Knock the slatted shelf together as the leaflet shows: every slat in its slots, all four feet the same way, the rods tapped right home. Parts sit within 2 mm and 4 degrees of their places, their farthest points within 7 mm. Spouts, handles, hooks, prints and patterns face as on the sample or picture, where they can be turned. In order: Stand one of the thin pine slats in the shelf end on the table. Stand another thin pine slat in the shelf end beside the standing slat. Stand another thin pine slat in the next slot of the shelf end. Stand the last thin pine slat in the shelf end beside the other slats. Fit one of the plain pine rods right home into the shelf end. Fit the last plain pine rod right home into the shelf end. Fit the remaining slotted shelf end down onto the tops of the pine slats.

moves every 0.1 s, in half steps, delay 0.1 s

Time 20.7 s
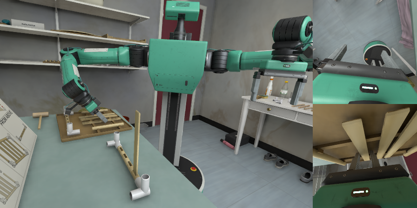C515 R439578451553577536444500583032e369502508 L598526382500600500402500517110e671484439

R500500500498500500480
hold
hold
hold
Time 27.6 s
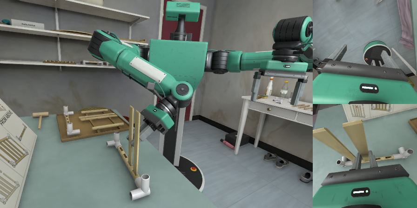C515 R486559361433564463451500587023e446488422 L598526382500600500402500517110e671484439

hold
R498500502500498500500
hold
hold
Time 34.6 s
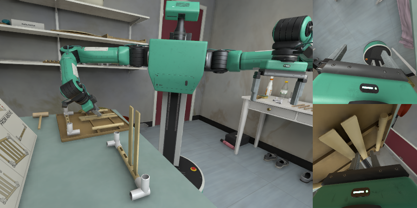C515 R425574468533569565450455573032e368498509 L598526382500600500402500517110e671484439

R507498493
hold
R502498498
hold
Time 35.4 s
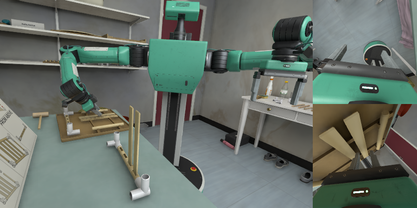C515 R426572467532569565450455573032e369499508 L598526382500600500402500517110e671484439

R500476504492500497500
R501484506485500491500
R501494506481500486500
R501502508474500482500
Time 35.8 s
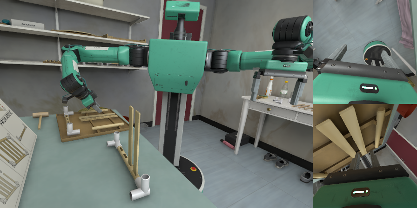C515 R426569467536572559448463577032e368497513 L598526382500600500402500517110e671484439

R501506508472500481500
R501508508472500481500
R501506506472500481500
R503504506478500484500
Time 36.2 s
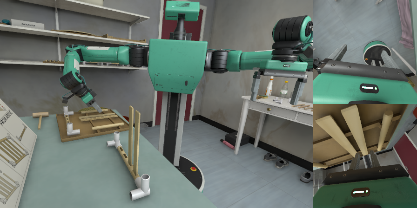C515 R426570469546577544444487582032e368496525 L598526382500600500402500517110e671484439

R503502506485502489500
R500502504491502495500
R500500502496500498500
hold
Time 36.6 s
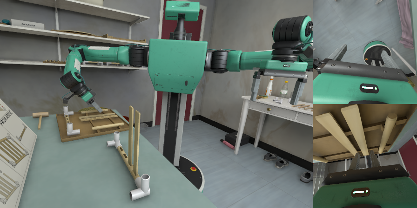C515 R426571469552578535444500583032e369495532 L598526382500600500402500517110e671484439

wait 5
R500500502
hold
R500506502
R500512500
R500516500
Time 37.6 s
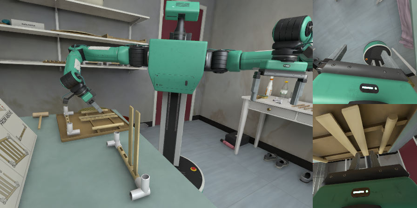C515 R426572469552578535444500583032e369495532 L598526382500600500402500517110e671484439

R502520500500498498500
R502520500
R500518502
R500512502
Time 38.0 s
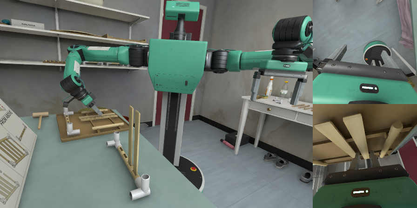C515 R426576469552577536443500582032e368496530 L598526382500600500402500517110e671484439

R500508502
hold
hold
R502498500500500500480
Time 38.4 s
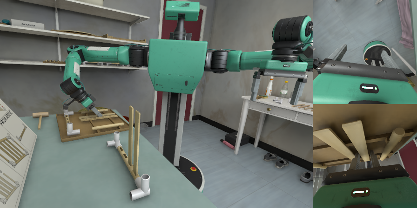C515 R426578469552577536443500582032e368496529 L598526382500600500402500517110e671484439

hold
hold
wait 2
R500498502
R500494502
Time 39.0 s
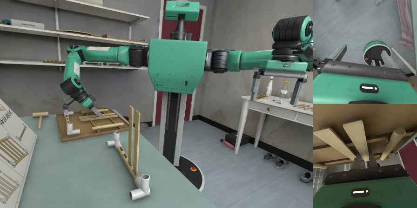C515 R426578469552577536443500582023e368496529 L598526382500600500402500517110e671484439

R500484502
R502474500500500502500
R507462491498502504500
R514454479495502509500
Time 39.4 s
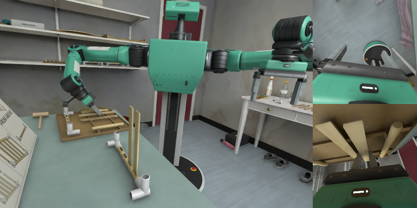C515 R426574468552578536443500582023e368496530 L598526382500600500402500517110e671484439

R526454459490500517500
R536458442486500523500
R543460427483502528500
R544462421481502530500e499490414 Le498498498
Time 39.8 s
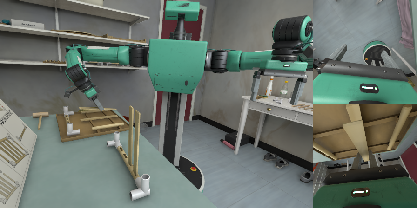C515 R432565458540587529444499583023e368495525 L598526382500600500402500517110e671484439

R546462421479502530500
R546460421479502530500
R546460421479502532500
R544460419479502532500
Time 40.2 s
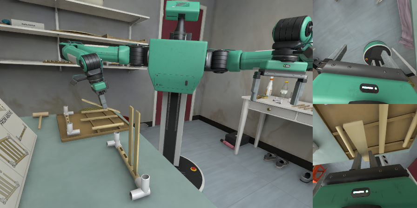C515 R442557441519597514446498584023e369493505 L598526382500600500402500517110e671483439

R546464421479502532500e535474382
R546470421479502532500e548468379
R547480423479502530500
R547488423481500530500
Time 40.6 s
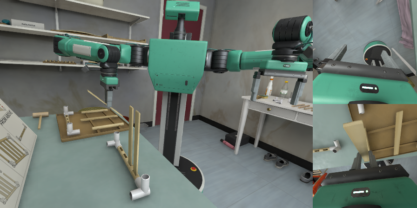C515 R452550423495600499448498585023e377488479 L598526382500600500402500517110e671483439

R549492423481500532500
R549496423479502532500
R549496425479502532500
R549494425479502532500
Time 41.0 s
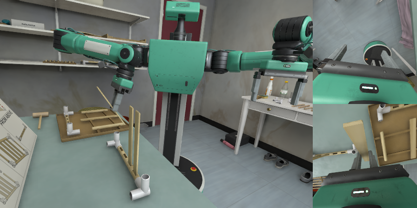C515 R462549406472595486449498586023e392483455 L598526382500600500402500517110e671484439

R549494425479500530500
R549494425479500530500e603484425
R547496427479502530500e612468433
R543496427481502530500e617464442
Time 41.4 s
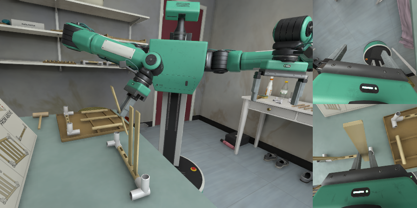C515 R474548389450582473451499587023e413480437 L598526382500600500402500517110e671484439

R533500432483500528500e600482456
R522506442484500522500
R512510455487500515500
R503512472493500511500
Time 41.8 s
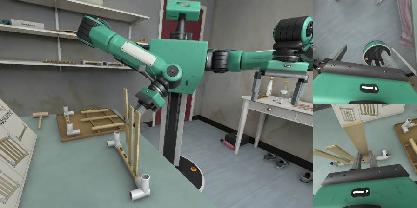C515 R481549375435567464452500588023e434475427 L598526382500600500402500517110e671483439

R501510486
R500510496498500502500
R498506500
R498504502
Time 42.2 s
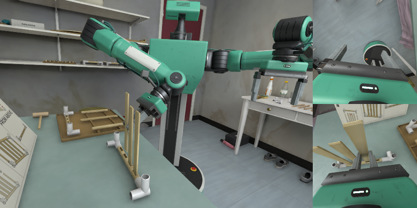C515 R481552371433564463452501588023e439478425 L598526382500600500402500517110e671483439

R498502502
hold
hold
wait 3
R496498504
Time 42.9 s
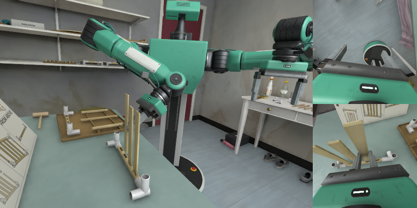C515 R481552371433564463452501588023e439478425 L598526382500600500402500517110e671483439

hold
hold
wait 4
R498500502
R498502502
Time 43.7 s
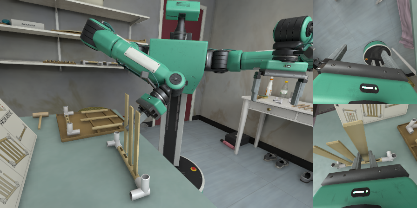C515 R481552372433564463452501588023e439478425 L598526382500600500402500517110e671483439

R498510502502498500500
R498518500
R498522500
R498524502502500500500
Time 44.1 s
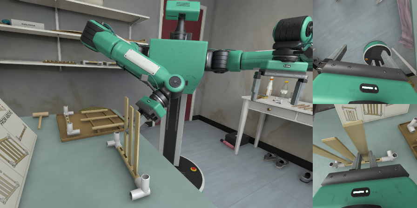C515 R481555371433564463451500587023e439479425 L598526382500600500402500517110e671483439

R498526504502500498500
R498524504
R498518502502500498500
R500518502
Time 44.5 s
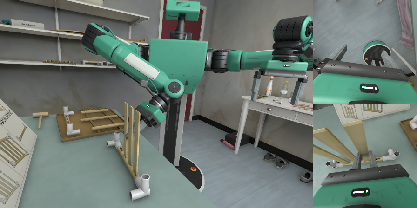C515 R481559371433564463451500587023e440482424 L598526382500600500402500517110e671483439

hold
R498518502
R498516502
R498514502
R498508502
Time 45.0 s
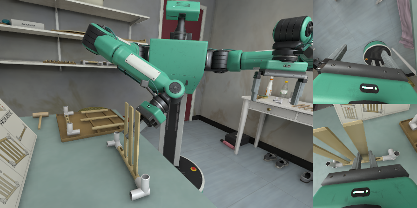C515 R481559371432564463452499587023e440482424 L598526382500600500402500517110e671483439

R498504502502500498500
R498502502
R498500502
hold
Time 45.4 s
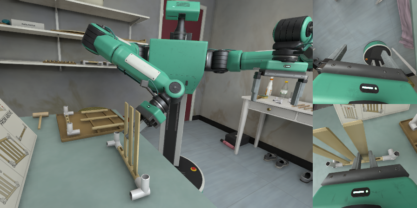C515 R481559371433564463452499587023e440482424 L598526382500600500402500517110e671483439

hold
hold
hold
R498500504498498498500
hold
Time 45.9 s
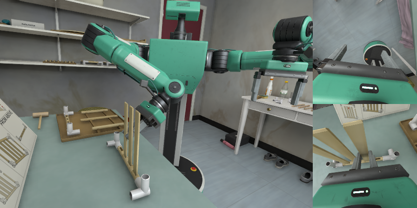C515 R481559371433564463451499587023e440482424 L598526382500600500402500517110e671483439

hold
R498500502500500500510
R498500502500500500509
hold
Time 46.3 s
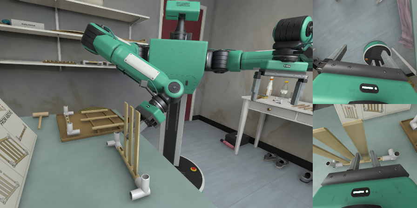C515 R481559371433564462451500587033e440482424 L598526382500600500402500517110e671483439

hold
R502496504
R511492509
R520488516
R525484526502500498500
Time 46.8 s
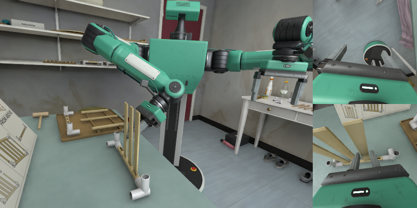C515 R482559372433564462451500587032e440482424 L598526382500600500402500517110e671483439

R523482534503500494500
R509484545509500485500
R485490556512500479500
R464494564516500474500
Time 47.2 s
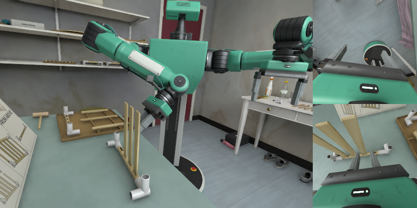C515 R486555379437569464450500587032e439480425 L598526382500600500402500517110e671483439

R455496569519500470500
R451496571521498468500
R451496571521498468500
R451496571521498470500
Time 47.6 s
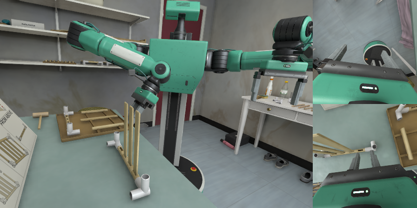C515 R478554393454585474449499586032e418479434 L598526382500600500402500517110e671483439

R451496573521500470500
R451496571519500468500
R451496571519498468500
R451500571521498468500
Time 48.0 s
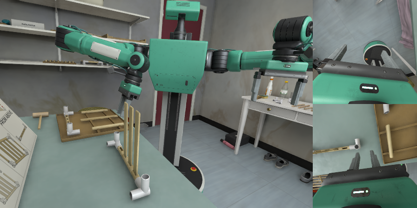C515 R468554408476596487448499586032e396482451 L598526382500600500402500517110e671483439

R453506573521500470500
R453514571521500470500
R453520573521498468500
R451522571519498468500
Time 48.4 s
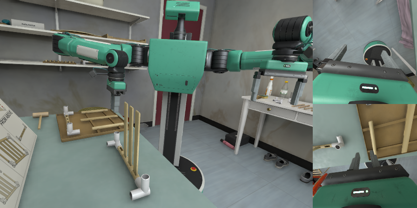C515 R457555423499600502447498585032e380487473 L598526382500600500402500517110e671483439

R453524573519498470500
R453524573521498470500
R453522571521498468500
R453522571521498468500
